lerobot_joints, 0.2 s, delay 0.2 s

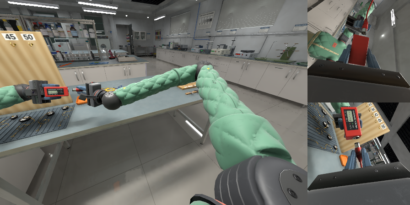R joints 104 44 -105 129 -10 -50 -152, 752 7 200, 82 56 7, 6 -20 98, 18. L joints 96 41 -98 85 10 89 18, 759 100 211, -66 -74 10, 35 -19 92, 45. Torso joints 457. Camera 138 -48 419, 72 -47 -51, -54 -84 1
{"right_j1.pos": 104.0, "right_j2.pos": 44.3, "right_j3.pos": -105.0, "right_j4.pos": 128.7, "right_j5.pos": -9.9, "right_j6.pos": -50.2, "right_j7.pos": -151.7, "right_grip.pos": 16, "left_j1.pos": 96.1, "left_j2.pos": 41.1, "left_j3.pos": -97.9, "left_j4.pos": 85.1, "left_j5.pos": 10.3, "left_j6.pos": 88.7, "left_j7.pos": 18.5, "left_grip.pos": 41, "t1.pos": 456.6}

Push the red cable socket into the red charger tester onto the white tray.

{"right_j1.pos": 100.8, "right_j2.pos": 44.9, "right_j3.pos": -103.2, "right_j4.pos": 127.5, "right_j5.pos": -17.3, "right_j6.pos": -47.6, "right_j7.pos": -148.9, "right_grip.pos": 0, "left_j1.pos": 96.3, "left_j2.pos": 42.0, "left_j3.pos": -98.3, "left_j4.pos": 86.3, "left_j5.pos": 11.5, "left_j6.pos": 86.2, "left_j7.pos": 20.8, "left_grip.pos": 31, "t1.pos": 456.7}
